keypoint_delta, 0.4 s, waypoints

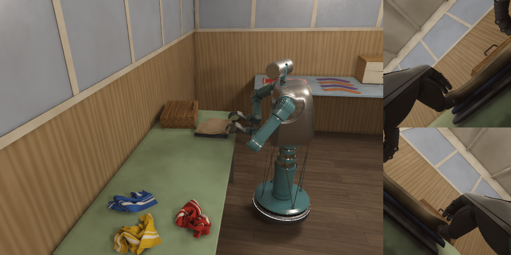R 300 976 2195, -85 50 19, -49 -87 10, 22, tips 15 28 124, 21 66 125, 4 66 125. L 256 977 1982, -85 50 18, 49 86 -11, 22, tips 15 -29 124, 21 -65 125, 4 -65 125. Base. Camera 1040, -1 43 90, 100 3 0

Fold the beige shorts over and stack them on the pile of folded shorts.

R515475489525527494519542496t500500500i500501501m500501500 L504466491545541491534561494t500500500i500500500m501499500 B500500500
